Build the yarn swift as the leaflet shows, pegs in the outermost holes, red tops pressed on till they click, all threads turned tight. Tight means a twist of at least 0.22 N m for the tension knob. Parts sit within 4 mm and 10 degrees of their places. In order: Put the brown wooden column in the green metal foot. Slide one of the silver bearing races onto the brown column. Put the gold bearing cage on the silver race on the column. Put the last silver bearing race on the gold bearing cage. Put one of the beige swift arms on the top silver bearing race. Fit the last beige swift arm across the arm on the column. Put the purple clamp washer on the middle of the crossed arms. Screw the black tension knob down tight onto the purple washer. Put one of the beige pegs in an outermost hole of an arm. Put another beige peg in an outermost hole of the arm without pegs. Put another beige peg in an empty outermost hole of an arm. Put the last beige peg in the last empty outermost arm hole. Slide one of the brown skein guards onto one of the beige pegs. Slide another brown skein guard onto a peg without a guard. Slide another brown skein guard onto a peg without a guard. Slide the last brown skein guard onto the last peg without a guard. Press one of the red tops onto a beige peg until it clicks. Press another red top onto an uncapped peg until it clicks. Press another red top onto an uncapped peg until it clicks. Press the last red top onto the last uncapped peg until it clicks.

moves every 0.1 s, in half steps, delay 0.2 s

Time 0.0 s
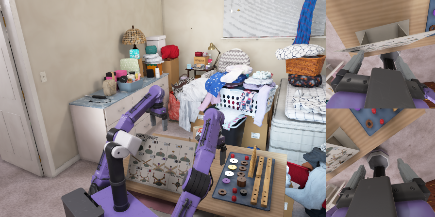C520 R550665521500600500565500424094e521643449 L485656603500600500565500424094e432643553

hold
R500496500 L500496500
R500490500e500490500 L500490500e500490500
R500480500e500478500 L500478500e499478499
R500468500e501464499 L500466500e499464499
R499456499e500456500 L499456499e500456500
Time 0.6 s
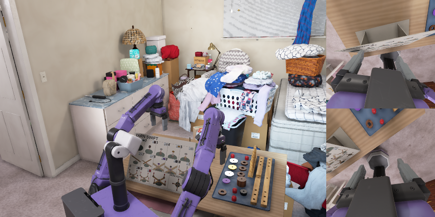C520 R550663521500600500565500424094e521641449 L485655603500600500565500424094e432641553

R499446499e497452503 L500448500e503456503
R500438500e495452509 L500438500e512460508
R500442500e497452506 L500442500e509458505
R500450500e500452503 L500450500e504454501
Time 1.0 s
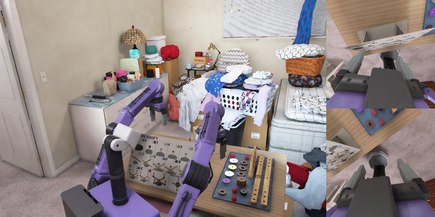C520 R550653521500600500565500424094e521633450 L485645603500600500566500424094e433634553

R500454500e501454499 L500454500e500454500
R500456500e501454499 L500454500e500452500
R500454500e500452500 L500452500e500452500
R500452500e500452500 L500452500e501452501
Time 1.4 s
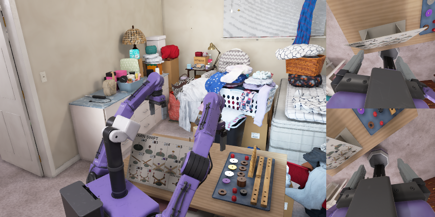C520 R550644521500600500565500424094e521624450 L485635603500600500565500424094e433625554

R500452500e500452500 L500452500e500452500
R500452500e500452500 L500452500e500454500
R500454500e501452499 L500454500e499452499
R500452500e500452500 L500452500e500452500
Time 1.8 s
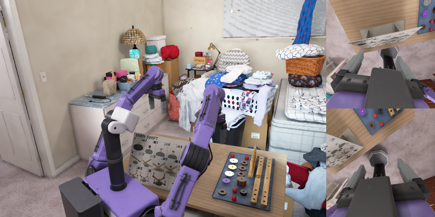C520 R550635521500600500565500424094e521615450 L485626603500600500565500424094e433616553

R500452500e500452500 L500452500e500452500
R500452500e500452500 L500450500e501452501
R499452499e501452499 L500452500e500452500
R500452500e500452500 L500452500e500452500
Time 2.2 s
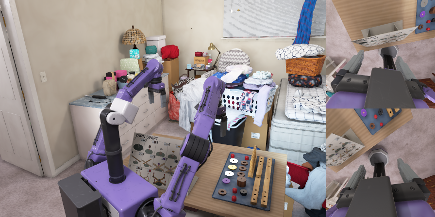C520 R550626521500600500565500424094e521606450 L485617603500600500565500424094e433607554

R501452499e500452500 L500452500e500452500
R500450500e500452500 L500450500e500452500
R499450499e500450500 L500452500e500452500
R500452500e500452500 L500452500e499452499
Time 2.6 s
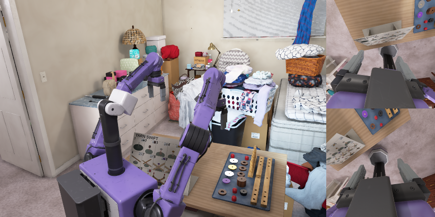C520 R550617521500600500565500424094e521597450 L485608603500600500565500424094e433598554

R500460500e501452496 L500458500e493448496
R500470500e505454491 L500468500e490448493
R500480500e504470493 L500480500e491464495
hold
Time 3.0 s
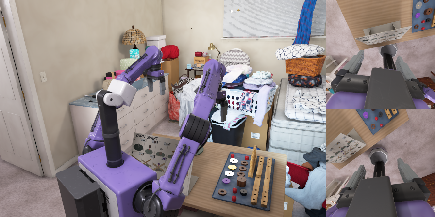C520 R550609521500600500565500424094e521588450 L485600603500600500565500424094e432588553

hold
L500500500
hold
R499498499
